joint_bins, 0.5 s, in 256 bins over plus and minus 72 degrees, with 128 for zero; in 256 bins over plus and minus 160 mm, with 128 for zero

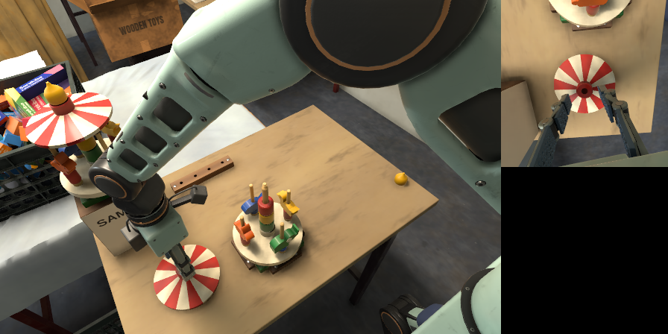R joints -41 42 -1 95 1 43 -61, 433 345 82, 0 0 -100, -98 -18 0, 54. Torso joints 355. Base. Camera 105 330 656, 59 -31 -75, -53 -85 -7

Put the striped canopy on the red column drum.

128 133 128 128 128 123 128 99 128 128 128 128
